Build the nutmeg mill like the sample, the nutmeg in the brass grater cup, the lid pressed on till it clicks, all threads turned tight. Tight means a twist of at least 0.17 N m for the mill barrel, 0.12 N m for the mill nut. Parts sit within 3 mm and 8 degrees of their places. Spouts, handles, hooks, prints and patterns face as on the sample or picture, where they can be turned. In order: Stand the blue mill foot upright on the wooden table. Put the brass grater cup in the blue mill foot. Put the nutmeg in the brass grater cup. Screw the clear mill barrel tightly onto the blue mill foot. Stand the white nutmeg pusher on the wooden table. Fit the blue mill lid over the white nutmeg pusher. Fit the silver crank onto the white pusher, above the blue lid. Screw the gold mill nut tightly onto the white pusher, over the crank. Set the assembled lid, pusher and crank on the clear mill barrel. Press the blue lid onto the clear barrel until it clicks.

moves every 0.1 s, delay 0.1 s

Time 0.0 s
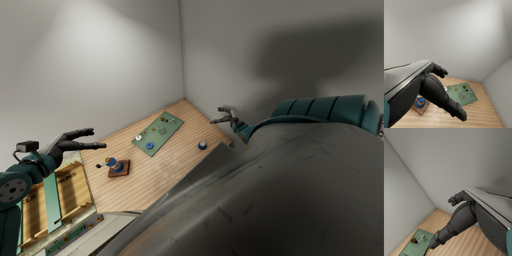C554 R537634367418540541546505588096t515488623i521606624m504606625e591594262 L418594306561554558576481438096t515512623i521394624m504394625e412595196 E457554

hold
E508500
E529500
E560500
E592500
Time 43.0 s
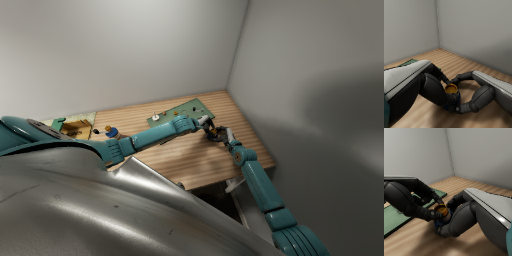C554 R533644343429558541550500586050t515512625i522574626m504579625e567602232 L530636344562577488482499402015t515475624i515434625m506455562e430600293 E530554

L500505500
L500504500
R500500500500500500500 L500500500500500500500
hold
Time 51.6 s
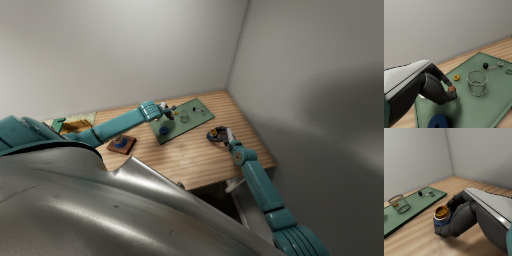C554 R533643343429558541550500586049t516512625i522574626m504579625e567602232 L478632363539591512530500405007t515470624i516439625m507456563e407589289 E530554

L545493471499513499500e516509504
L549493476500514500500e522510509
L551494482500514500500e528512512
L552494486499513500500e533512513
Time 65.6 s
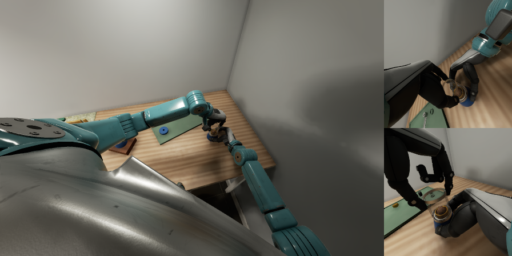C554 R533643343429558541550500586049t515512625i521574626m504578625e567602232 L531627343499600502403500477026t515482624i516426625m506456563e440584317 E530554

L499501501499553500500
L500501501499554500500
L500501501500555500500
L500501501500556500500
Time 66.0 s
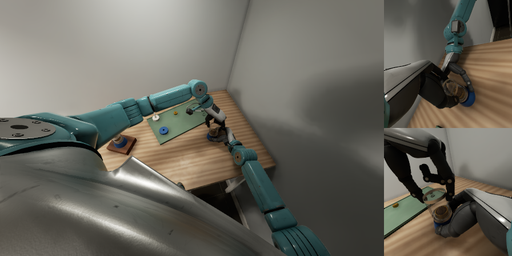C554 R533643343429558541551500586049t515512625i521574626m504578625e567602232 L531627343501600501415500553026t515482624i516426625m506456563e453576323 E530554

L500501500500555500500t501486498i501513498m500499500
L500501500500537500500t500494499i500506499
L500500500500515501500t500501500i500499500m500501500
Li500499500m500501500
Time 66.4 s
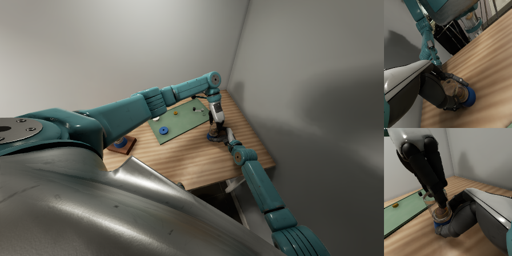C554 R533643343429558541551500586049t515512625i521574626m504578625e566602232 L531627343502600500463501593027t516483624i515425625m506455563e470570324 E530554

Lt499502500i500498500
Li500498500
Lt500504500i501496500
hold
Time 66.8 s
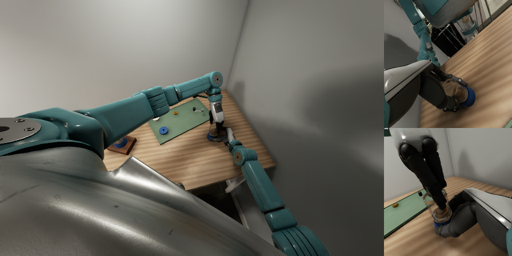C554 R533643343429558541551500586049t515512625i521574626m504578625e567602232 L531627343501600500464501593030t515485624i515422625m506456563e471570324 E530554

Li500498500m500500502
Lt500501500i499499500m500500506
Li499499500
Lm500500506
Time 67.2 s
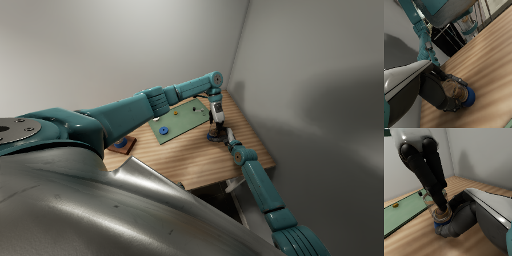C554 R533643343429558541550500586049t515512625i521574626m504578625e567602232 L531627343501600500464501593034t515488624i516420625m506456566e471570324 E530554

L500500500500499500500m500500506
L500500500500484500500
L500500501500464500500
L499500501500453500500m500500502
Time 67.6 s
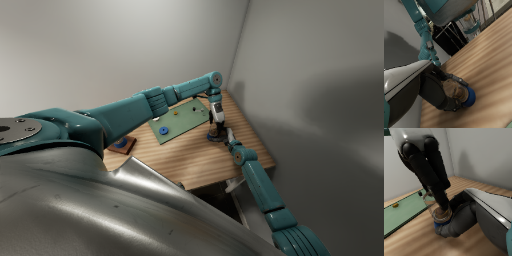C554 R533643343429557541550500586049t515512625i521574626m504578625e566602232 L531627343501600500449500586035t515488624i515419625m506456573e462573324 E530554

L500499500500450500500m500500501
L501499500500450500500
L501499500500450499500
L500500500499450499500
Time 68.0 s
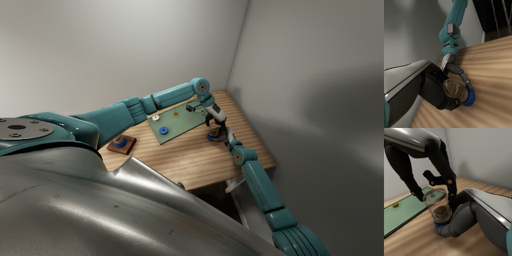C554 R533643343429558541550500586049t515512625i521574626m504578625e567602232 L531627343500600502404499529035t515488624i515419625m506456574e444580320 E530554

L500499500499450499500
L501499500499450500500
L501500500500450500500
L500500501500450500500
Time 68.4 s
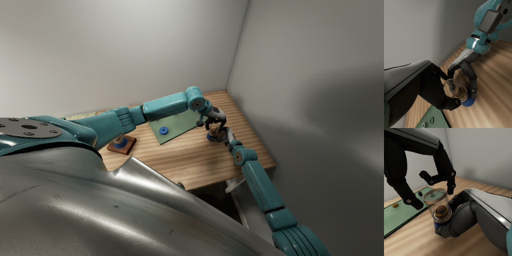C554 R533643343429558541550500586049t515512625i521574626m504578625e567602232 L531627343499600500410500457035t515488624i515419625m506456574e440587313 E530554

L499500501500450500500
L500500501500450500500
L500500501500449500500
L499501500500449501500
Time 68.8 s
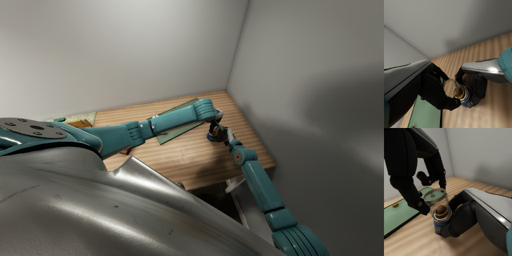C554 R533643343429558541550500586049t515512625i521574626m504578625e567602232 L531626344501600500462500407035t515488624i515419625m506456574e454596305 E530554

L499501499500450501500t500498500i500502500
L500500499500451501500t500495500i500505500e549499487
L500501499499454501500
L500501499499469502500t500495500i500505500
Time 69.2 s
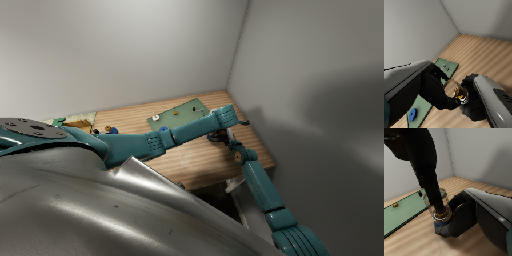C554 R533643343429558541550500586049t515512625i521574626m504578625e567602232 L531626344501600500534500406031t515486624i515422625m506456574e473596298 E530554

L500500499500487502500t501501500i500505500
Li500505500
L500501500500501500500t501498500i500502500
L501501500500513500500t501490499i501507498m500500498
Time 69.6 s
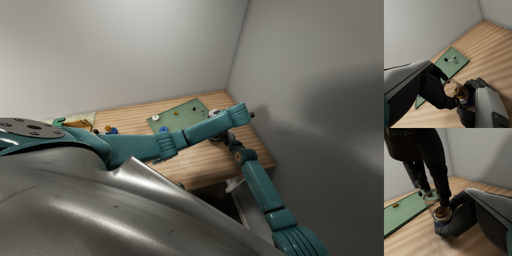C554 R533643343429558541550500586049t515512625i521574626m504578625e567602232 L531626344500600500552500415030t515486624i515426626m506456574e477596297 E530554

L501501499500527500500t501484498i501513497m500500497
L500500500500535500500t501484498i502515497m500500497
L500500500499538500500t501484498i502516497m500500497e463501513
R500500500 L500500500500538500500m500500497
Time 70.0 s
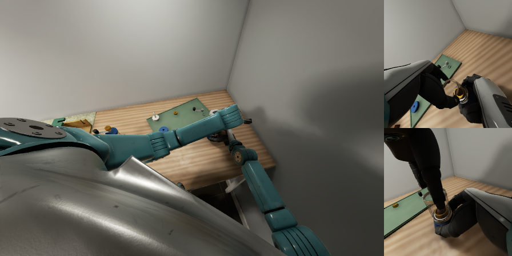C554 R533643343429558541551500586049t515512625i521574626m504578625e567602232 L531626344500600500514500401027t515483624i515427625m506456571e464597301 E530554

L500500500500536500500m500500497
L500500499500524500500m500500497
hold
Lm500500497
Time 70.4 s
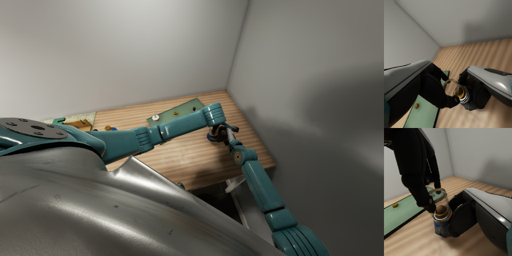C554 R533643343429558541551500586049t515512625i521574626m504578625e567602232 L531626343500600501472501404026t515483624i516427625m506456568e454596304 E530554

L500500500499500500500
Rt501531493i500479494m500491498 Lm500500497
hold
L500500500500501500500
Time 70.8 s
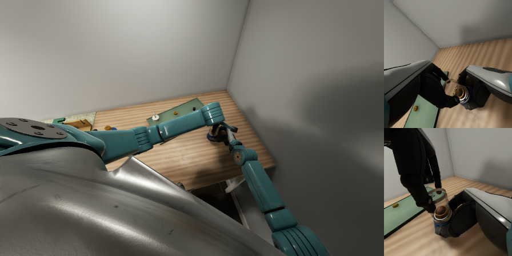C554 R533643343429558541551500586049t515512625i521574626m504578625e567602232 L531626343500600500471500404026t515483624i516426625m506456565e454596304 E530554

L500500500500519500500m500499498
L501501500500541500500e467485517
L500501500500552499500
L500501499500555499500
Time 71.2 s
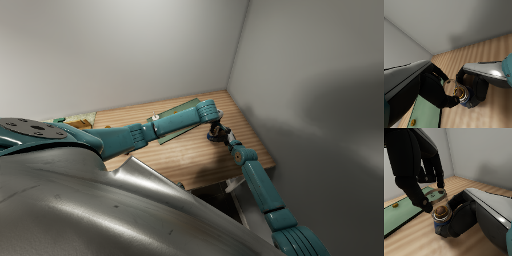C554 R533643343429558541551500586049t515513624i522574626m504579625e567602232 L531627343499600500437500423027t515483624i516427625m506455562e444591310 E530554

L500501499500555500500
L500501500499554500500
L500501500499553500500
L500501500499553500500
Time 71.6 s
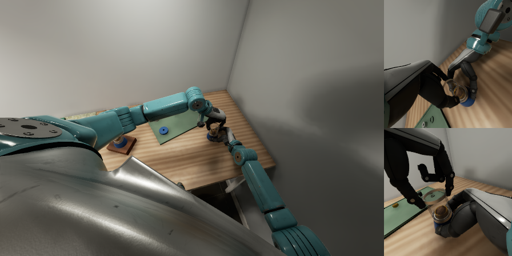C554 R533643343429558541551500586049t515513624i522574626m504578625e567602232 L531627343499600501400499492027t515483624i516427625m506455562e441580320 E530554

L500501500500554500500
L500501500500555499500
L500501499500556500500
L500501499500556500500i501515497
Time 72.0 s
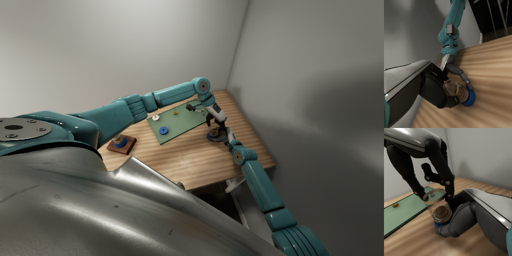C554 R533643343429558541551500586049t515513624i522574626m504579625e567602232 L531627343500600500425500566027t515483624i516426625m506455562e459574325 E530554

L500500499500542500500t500493499i500507499
L500500500500519500500t500501500i501500500
Li501499500
Lt500501500i501498500
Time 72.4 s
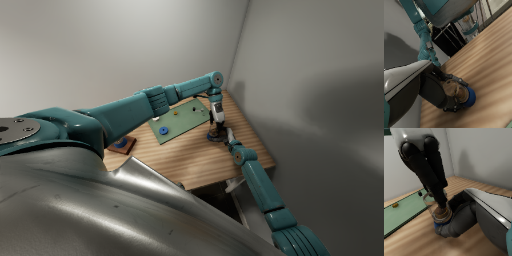C554 R533643343429558541551500586049t515513624i522574626m504579625e566602232 L531627343501600500464501593029t515484624i516425625m506455562e471569325 E530554

Lt500502500i500498500
Lt500503500i500497500
Lt500504500i500495500m500501505
Lt500502500m500502507
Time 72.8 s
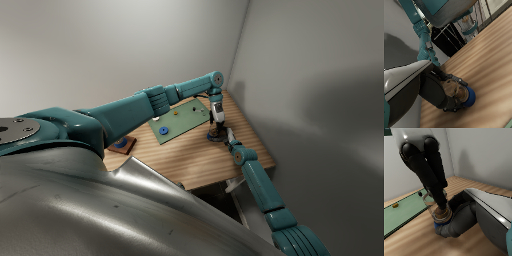C554 R533643343429558541551500586049t515513624i522574626m504579625e567602232 L531627343501600500464500593032t515486624i516422625m506455562e471569325 E530554

Li499497500m500502508
Lm500500506
Lm500499505
hold
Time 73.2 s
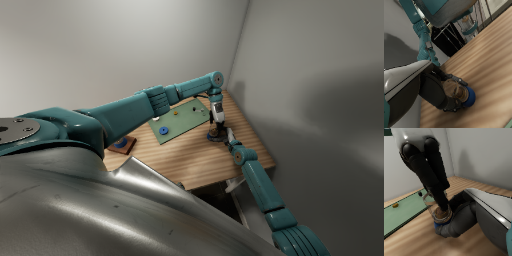C554 R533643343429558541550500586049t515513624i522574626m504579625e567602232 L531627343501600500464500593035t515488624i515419625m506457571e471569325 E530554

L500500500500488500500
L500500500500468501500m500500501
L499500501500454500500
L500499500500450499500
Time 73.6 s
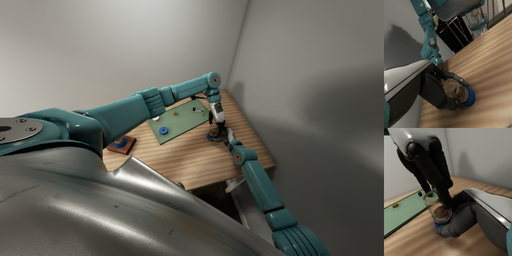C554 R533643343429558541550500586049t515513624i522574626m504579625e567602232 L531627343499600501437499578035t515488624i515419625m506456574e458574324 E530554

L500499500500450499500
L500499500500450500500
L500500500499450500500
L500500500499451499500
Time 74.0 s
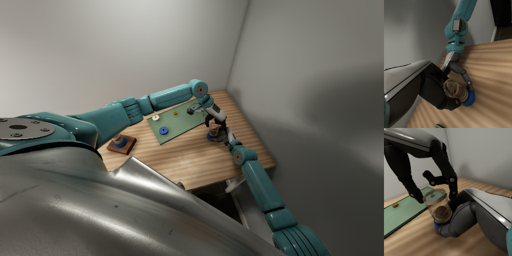C554 R533643343429558541550500586049t515513624i522574626m504579625e567602232 L531627343499600501401499515035t515488624i515419625m506456574e442580320 E530554

Rt502531493m500490498 L500500500500451499500
L500499500500450499500
L501499500500449499500
L500500501500449500500
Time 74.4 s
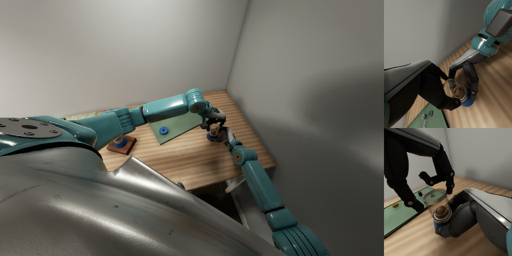C554 R533643343429558541550500586049t515513624i522574626m504579625e567602232 L531627343500600500417500445035t515488624i515419625m506456574e441588313 E530554

L500501501500450500500
L499501501500450501500
L499501500500449501500
L500501500500449501500i500501500e548506485
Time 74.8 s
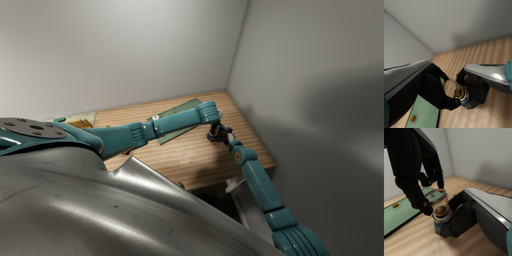C554 R533643343429558541550500586049t515513624i522574626m504579625e567602232 L531627344501600500476500403035t515488624i515419625m506456574e457596304 E530554

L500501499499451501500t500495500i500505500
L499500499499452501500
L499501498499465502500t500495500i500505500
L500501498500484502500t500501500i500505500
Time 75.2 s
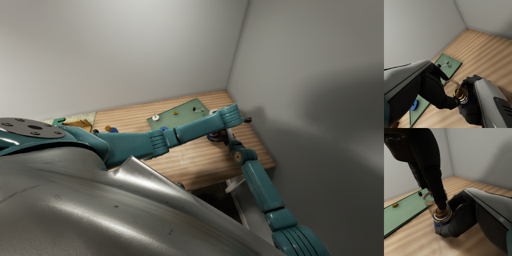C554 R533643343429558541551500586048t515513624i522574626m504579625e567602232 L531627344502600500545499411030t515485624i515423625m506456574e475595299 E530554

Li500505500
Lt501497500i501503500
L501501500500512500500t501490499i501508499m500500498
L501501500500530500500t501484498i501513497m500500497
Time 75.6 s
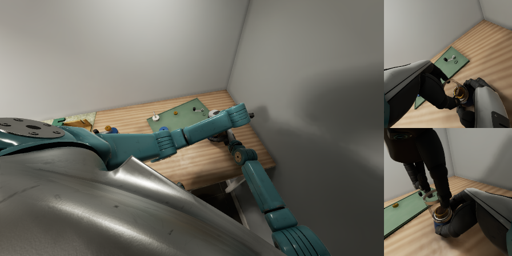C554 R533643343429558541550500586048t515513624i522574626m504579625e567602232 L531627343500600500550500414029t515485624i515425626m506456574e474596299 E530554

L500500500500541500500t501484498i502515497m500500497
L500500500500544500500t501483497i502517496m500500497
L501500500500545500500m500500497e457495517
L501500500500545500500m500500497
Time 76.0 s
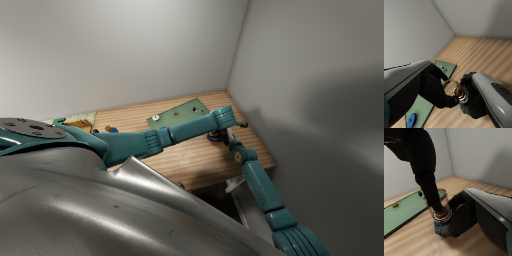C554 R533643343429558541551500586049t515513624i522574626m504579625e567602232 L531627343500600500493500400026t515483624i515426625m506456570e457596304 E530554

L500500500500544500500m500500497
L501500499499544500500
L501500499499545500500i502516497m500500497
L500500500500545499500
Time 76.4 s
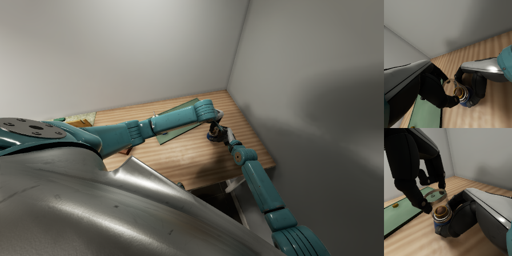C554 R533643343429558541551500586049t515513624i522574626m504579625e567602232 L531627343499600500432500427026t515483624i515426625m506456567e443589312 E530554

L500500500500533499500m500500497
hold
L501499500499503500500
Li502517496m500499499
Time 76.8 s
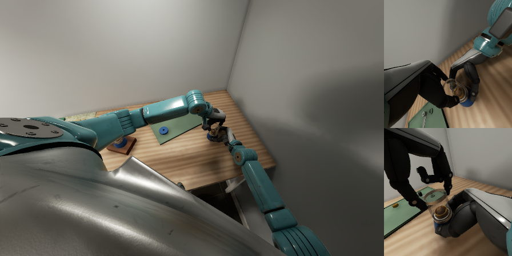C554 R533643343429558541551500586049t515513624i522574626m504579625e567602232 L531627343500600500410500457026t515482624i515426625m506456564e439585315 E530554

hold
hold
L500500499500513500500
L500500499500534500500e498481516
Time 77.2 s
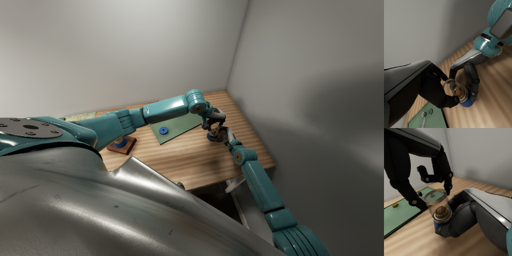C554 R533643343429558541551500586049t515513624i522574626m504579625e567602232 L531627343500600500409500459027t515482624i515426625m506455563e439584316 E530554

L500501500500546500500
Rt503531493i498478494 L500501500500549500500
L500500499500551500500
L500500499500553500500
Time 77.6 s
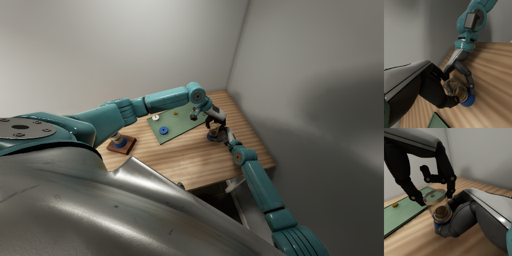C554 R533643343429558541551500586049t515513624i521574625m504579625e567602232 L531627343499600500403499524027t515482624i515426625m506455563e446576323 E530554

L500501499500555500500
L500501499500556500500
L500500499500549500500t500490498i502511498
L500500499500528500500t500497500i500502500
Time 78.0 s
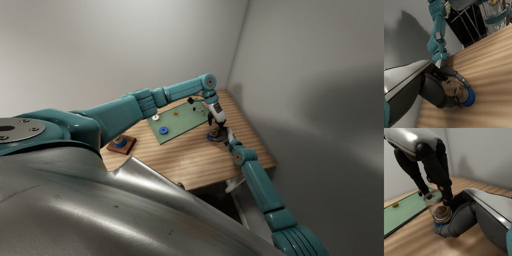C554 R533643343430558541551500586049t515513624i521574625m504578625e566602232 L531627343500600500450500587027t515483624i515427625m506455563e469569325 E530554

L500500499500509500500t500501500i500499500
L499500500i499498500
Lt500501500i500497500
Lt500501500i500497500
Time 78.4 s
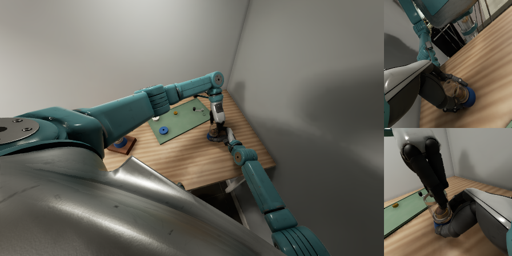C554 R533643343429558541551500586049t515513624i521574625m504578625e567602232 L531627343500600500465500594030t515485624i515425625m506455563e472568325 E530554

Lt500504500i500495500m500501503
Lm500500506
Lt500502500m500500506
Lm500500506
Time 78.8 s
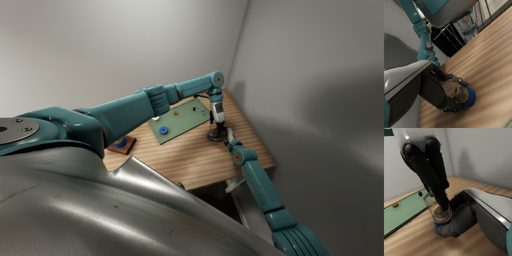C554 R533643343429558541550500586049t515513624i521574625m504578625e567602232 L531627343500600500464500593035t515488624i515420625m506456567e471568325 E530554

Lt500499500m500501505
Lm500501504
L500500500500494500500m500500503
L500500500500476500500
